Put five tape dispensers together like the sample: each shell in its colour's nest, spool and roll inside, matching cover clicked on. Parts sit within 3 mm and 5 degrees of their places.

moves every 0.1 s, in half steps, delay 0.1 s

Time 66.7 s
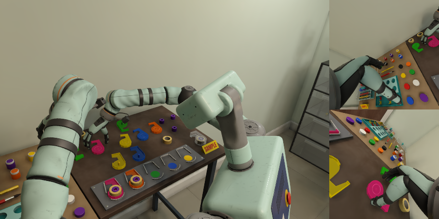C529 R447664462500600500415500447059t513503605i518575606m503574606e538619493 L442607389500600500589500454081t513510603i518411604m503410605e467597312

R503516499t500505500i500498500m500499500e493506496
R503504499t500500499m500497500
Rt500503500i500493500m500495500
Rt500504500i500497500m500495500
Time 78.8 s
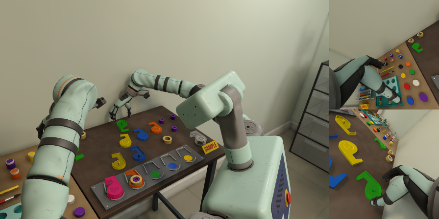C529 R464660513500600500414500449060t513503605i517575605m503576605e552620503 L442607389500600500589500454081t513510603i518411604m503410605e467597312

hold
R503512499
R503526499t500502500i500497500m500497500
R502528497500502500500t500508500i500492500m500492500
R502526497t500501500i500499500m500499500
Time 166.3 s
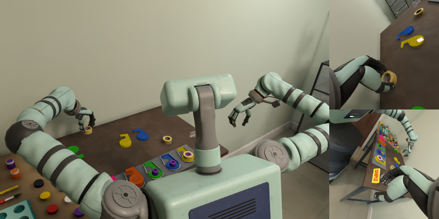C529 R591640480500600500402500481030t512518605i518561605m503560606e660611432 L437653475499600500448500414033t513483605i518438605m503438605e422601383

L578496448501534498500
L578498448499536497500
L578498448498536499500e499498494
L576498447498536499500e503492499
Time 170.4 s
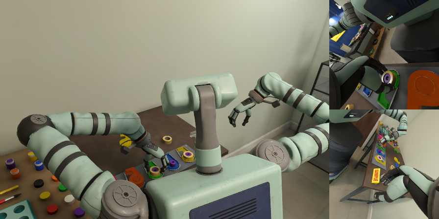C529 R592640480500600500402500481030t512518605i518561605m503560606e660611432 L507662429500600500400500508036t512485605i518437605m503436606e427600392

L499494497t500506500i500494500m500494500
Li500494500
hold
hold
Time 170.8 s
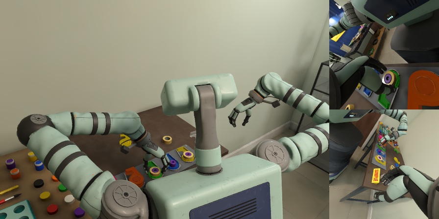C529 R592640480500600500402500481030t512518605i518561605m503560606e660611432 L507662429500600500400500508048t512491605i518430605m503430606e427600392

hold
L499490497t500502500i500498500m501498500
L498478499t500506500i500494500m501494500
L494468506501498498500
L485464516501494498500
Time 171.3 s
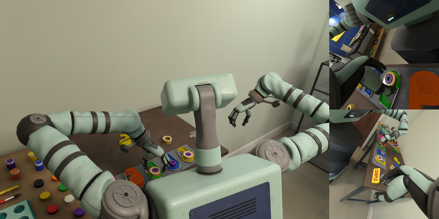C529 R592640480500600500402500481030t512518605i518561605m503560606e660611432 L506660429500600500400500508052t512493605i518428605m504428606e427599391

L470472536500488500500
L459482554500484500500
L449490569500478500500e501506503
L441492579500476500500
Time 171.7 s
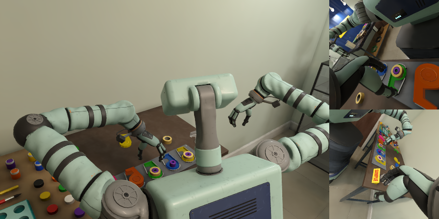C529 R592640480500600500402500481030t512518605i518561605m503560606e660611432 L501654437500600500400500500060t512497605i518424605m504424606e426599390

L439494582502476501500e501526517
L439498582502474501500
L439502582502474501500e506532528
L440506580502476501500e507542530
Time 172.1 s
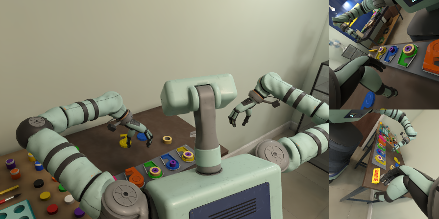C529 R592640480500600500402500481030t512518605i518561605m503560606e660611432 L488653455501600499402501481060t512497605i518424605m504424606e426603392

L446514570502478501500e509542531
L458518556502482501500e511534528
L471518538502486501500
L482516522502492501500
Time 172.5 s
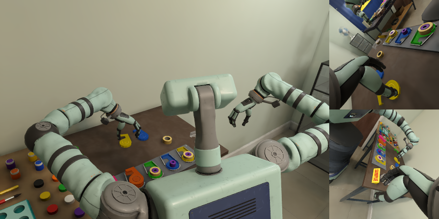C529 R592640480500600500402500481030t512518605i518561605m503560606e660611432 L476656471501600499406500466060t512497605i518424605m504424606e428610398

L493512507
L497506501502498501500
L499502497
hold
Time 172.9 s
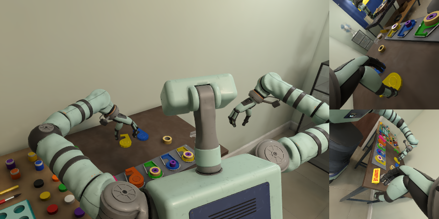C529 R592640480500600500402500481030t512518605i518561605m503560606e660611432 L474660475500600500407500462060t512497605i518424605m504424606e428613399

hold
hold
L499510497
L497526498
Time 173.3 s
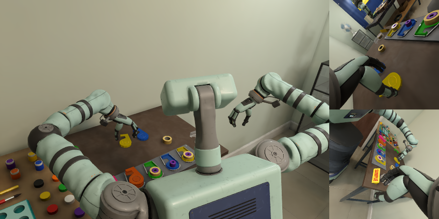C529 R592640480500600500402500481030t512518605i518561605m503560606e660611432 L474661474500600500407500462060t512497605i518424605m504424606e428613399

L497532498
L498530496t500498500i500504500m500503500
L499518497t500493500i500506500m500508500
L499510497t500490500i500506500m500510500
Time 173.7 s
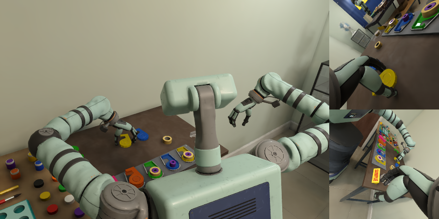C529 R592640480500600500402500481030t512518605i518561605m503560606e660611432 L474667475500600500407500462055t512495605i518428605m504427606e427617399

Li500506500m500505500
Lt500497500i500505500m500505500
Lt501499500i500502500m500501500
Lt501492499i500505500m500504499
Lt501485498i499509499m500506499
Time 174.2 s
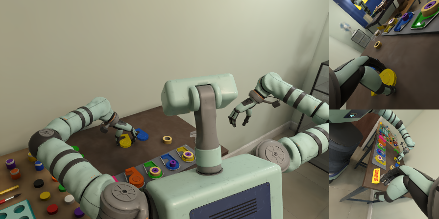C529 R592640480500600500402500481030t512518605i518561605m503560606e660611432 L474667475500600500407500462047t512491605i518432605m504430605e427617399

Lt501484498
L499502497t501483497i499511498m500508499
L499494497i500511499
L499484497
L499470497t501483498
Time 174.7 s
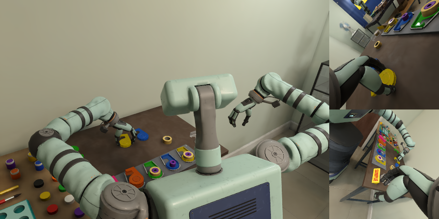C529 R592640480500600500402500481030t512518605i518561605m503560606e660611432 L474667475500600500407500462044t512489604i518434605m503431605e427617399

L502460497
L511456493500498500500e506474502
L524456489500496500500
L547462482500494500500
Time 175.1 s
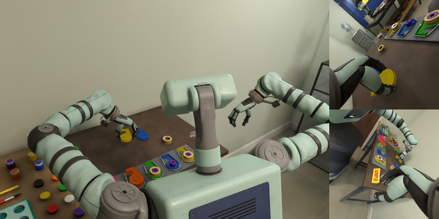C529 R592640480500600500402500481030t512518605i518561605m503560606e660611432 L475659474500600500408500461044t512489604i518434605m503431605e428613399

L569470477500492500500
L586480472500490500500
L596488468500490500500
L600492466501488498500e529466518
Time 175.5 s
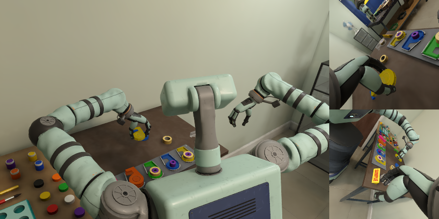C529 R592640480500600500402500481030t512518605i518561605m503560606e660611432 L494654468499600500411499454044t512489604i518434605m503431605e431604400

L600494466501488498500e537458521
L601496464500488500500e543458525
L601498464500488500500e552464530
L600496466501490498500e560458529
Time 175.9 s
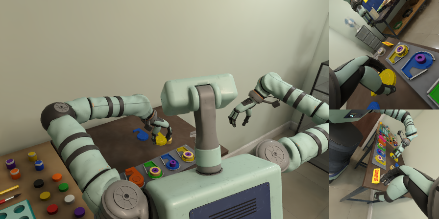C529 R592640480500600500402500481030t512518605i518561605m503560606e660611432 L517654461499600500416499446044t512489604i518434605m503431605e441594405

L599498468501490498500e568454527
L585506471501490498500e569462525
L568514475499492497500e563472521
L547516482499494497500e547484516
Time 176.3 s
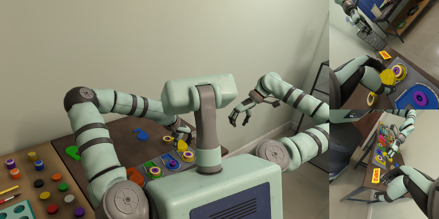C529 R592640480500600500402500481030t512518605i518561605m503560606e660611432 L536656455500600500420500440044t512489604i518434605m503431605e456585410

L528514489500496500500e532496513
L511512493
L503506495
L500502496
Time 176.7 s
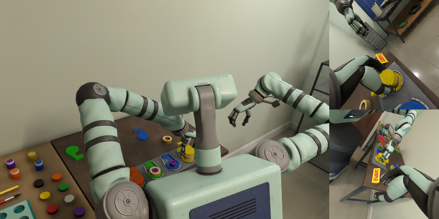C529 R592640480500600500402500481030t512518605i518561605m503560606e660611433 L539659454500600500421500439044t512489604i518434605m503431605e461584411

hold
hold
L498502499
L499504497501498498500
L499506497
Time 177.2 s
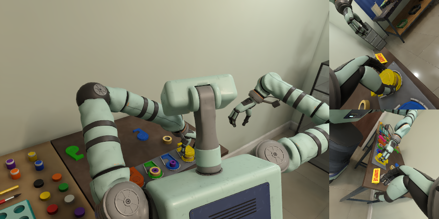C529 R592640480500600500402500481030t512518605i518561605m503560606e660611432 L539659454500600500421500439044t512489604i518434605m503431605e461584411

L499506497
L499508497
L499508497t500487499i499508499m500505500
L499506497t500496500i500503500m500502500
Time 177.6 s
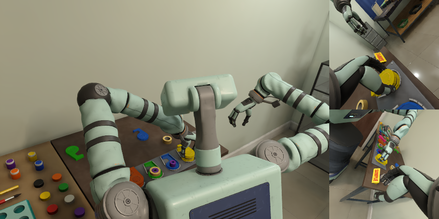C529 R592640480500600500402500481030t512518605i518561605m503560606e660611432 L540661454500600500421500438044t512489604i518434605m503431605e461584412

L499504497t500501500i500499500m500499500
Lt500501500
Lt500501500i500498500m500498500
Lt500502500i500497500m500497500
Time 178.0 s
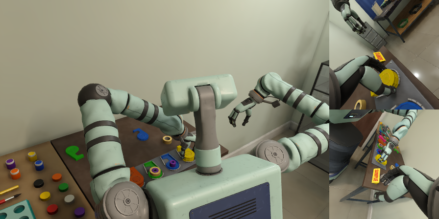C529 R592640480500600500402500481030t512518605i518561605m503560606e660611432 L540663454500600500421500438049t512492605i518432605m503429605e461585413

Lt500505500i500493500m500495500
Lt501504500
Li500496500m500498500
L500490496
L499484497t500498500i500502500m500503500
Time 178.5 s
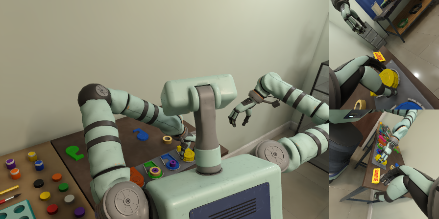C529 R592640480500600500402500481030t512518605i518561605m503560606e660611432 L540663454500600500421500438058t513496605i518426606m503425605e461585413

L499478497t500492500i500508500m500508500
L499476497t500489500i500511500m500512500
L495480504t500489500i500511500m500512500
L490486508t500491500i500505500m500505500
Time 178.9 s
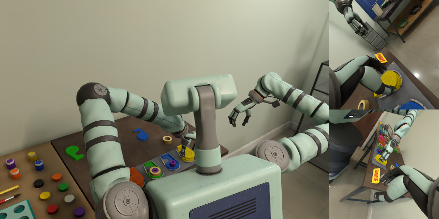C529 R592640480500600500402500481030t512518605i518561605m503560606e660611432 L539658454500600500421500438041t513488605i518434606m503435606e460584411

L492492505t500497500i500505500m500504500
L497496501i500501500m500501500
Lt500497499i500505499m500503499
L499500497t500498500i500501500m500501500
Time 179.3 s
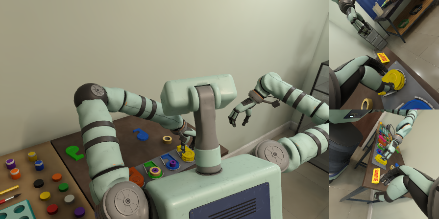C529 R592640480500600500402500481030t512518605i518561605m503560606e660611432 L538658456500600500421500438030t513482605i518440605m503440605e459584411

L499504497t500495499i500504499m500502499
L499506497t499500500i500499500m500499500
L499506497t500501500
L499506497m500499500
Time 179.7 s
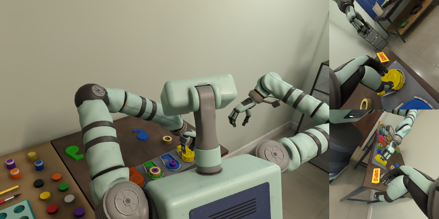C529 R592640480500600500402500481030t512518605i518561605m503560606e660611432 L538659456500600500421500438027t513480604i518441605m503440605e459585412

L499508497t500501500
L499512497
L499516497
L499522497
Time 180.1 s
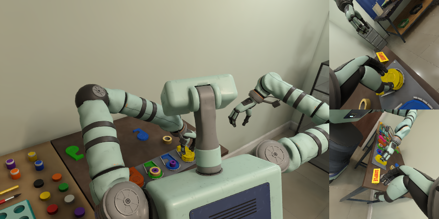C529 R592640479500600500402500481030t512518605i518561605m503560606e660611432 L539660456501600501421501438028t512481604i518441605m503440605e460585412

L499526497t501496500i500502500m500501500
L497526498t501489498i500505499m500502499
L497528498t502483496i500509498m500504499
hold
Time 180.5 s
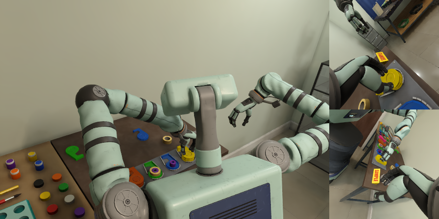C529 R592640479500600500402500481030t512518605i518561605m503560606e660611433 L539660456501600500421501438027t512481604i517441605m503442604e460586412

hold
Lt503485497
L500524504t503487498
L501516506t503492499i500499501m500499501
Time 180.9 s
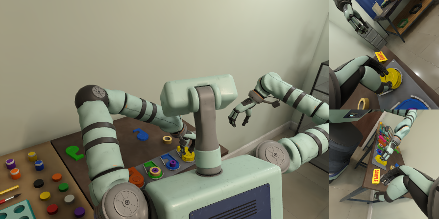C529 R591640479500600500402500481030t512518605i518561605m503560606e659611433 L538660455500600500421500438019t511478603i518450603m503444603e460586412

L500508504t502500501i500492502m500496502
L501496503t502506502i500488502m500494502
L500486500t501507502i500488502m500493502
L499480497t500508501i500490501m500494501e500492496
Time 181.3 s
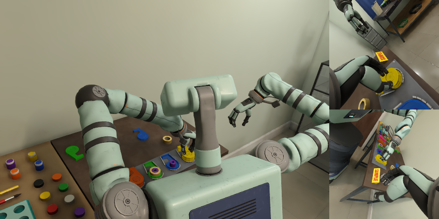C529 R592640480500600500402500481030t512518605i518561605m503560606e660612433 L538660456500600499421500438026t513480604i518442605m503440605e460586412

L498478496t500504500i500496500m500498500e500492496
L499484494t500501500i500499500
L499494497500500500500i500501500m500501500
Lt500499500
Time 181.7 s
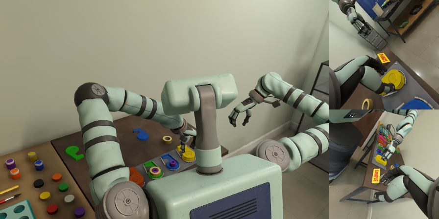C529 R592640480500600500402500481030t512518605i518561605m503560606e660611432 L538657456500600500421500438036t513485605i518436605m503437605e460584411

Li500501500
L498496499t500503500i500497500m500497500
L492488505t500508500i500493500m500492500
L485482516i500493500
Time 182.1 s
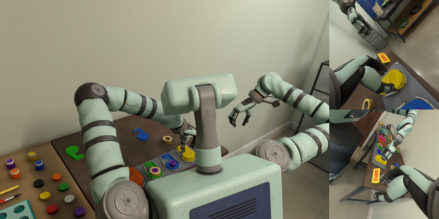C529 R592640480500600500402500481030t512518605i518561605m503560606e660611432 L538656456500600500421500438037t513486604i518435605m503436605e459584411

L469484537500498500500t500505500
L456490555500496500500
L446498570500496500500
L441504579500496500500
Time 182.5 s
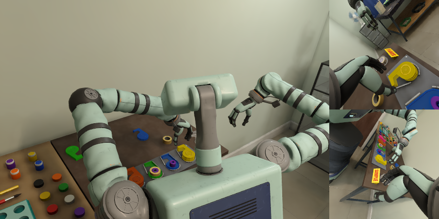C529 R592640480500600500402500481030t512518605i518561605m503560606e660611432 L531654466500600500422500437049t512492605i518430605m503430605e455588411

L446512570
L456516555503498499500e495540516
L469516537503498499500
L482516522502498501500
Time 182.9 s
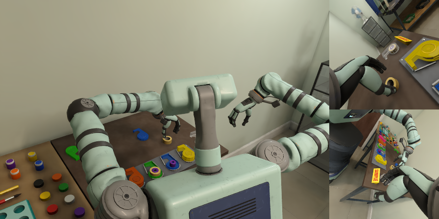C529 R592640480500600500402500481030t512518605i518561605m503560606e660612432 L519658482500600500424500436050t512492605i518430605m503430605e451600415

L493512507
L498506499
L499502497
hold
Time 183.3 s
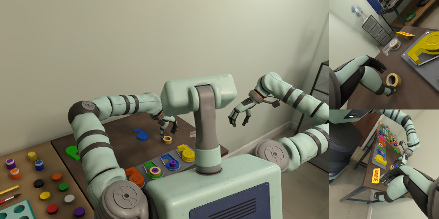C529 R592640480500600500402500481030t512518605i518561605m503560606e660611432 L519660483500600500424500435050t512492605i518430605m503430605e451601416

hold
hold
L499508497
L498518496t500496500i500503500m500503500
L498520496t500494500i500509500m500508500
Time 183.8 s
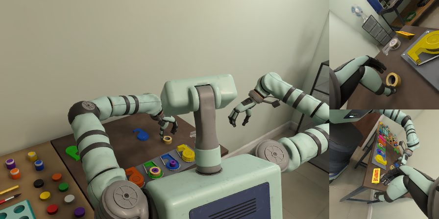C529 R592640480500600500402500481030t512518605i518561605m503560606e660611432 L518662483500600500424500435049t512492605i518430605m503430605e451603416

L499516497t500494500i500510500m500510500
L499510497t500495500i500505500m500505500
L499504497t500496500i500504500m500504500
Lt500498500i500501500m500501500
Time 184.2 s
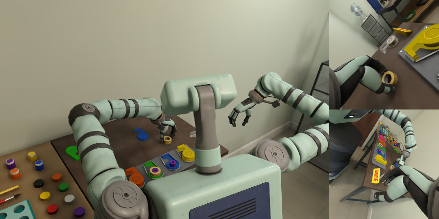C529 R592640480500600500402500481030t512518605i518561605m503560606e660611432 L518665483500600500424500435036t513487605i518438605m503438605e451604417

Lt501492499i500506499m500503499
Lt501485497i500509498m500505498
Lt501484497i500510498
Lt501483497i499511498m500507499
hold
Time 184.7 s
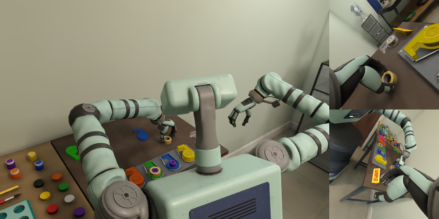C529 R592640480500600500402500481030t512518605i518561605m503560606e660611432 L518665483500600500424500435033t513485604i518439605m503439605e451604417

hold
L499490497t501483496
L499480497
L499468497
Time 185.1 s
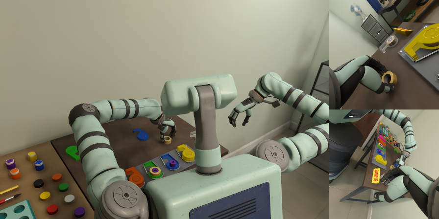C529 R592640480500600500402500481030t512518605i518561605m503560606e660611432 L518664483500600500424500435033t513485605i517440605m503439606e451603416

L499462494
L500460486
L503462473
L506472454e491466480
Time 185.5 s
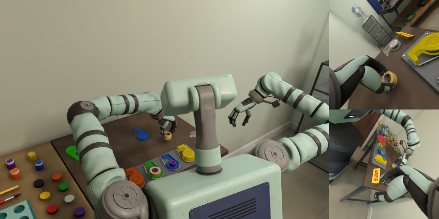C529 R592640480500600500402500481030t512518605i518561605m503560606e660611432 L518657481500600500424500435033t513485604i517440605m503439606e450599414

L507484433e485462472
L510488414
L510492405
L511496400
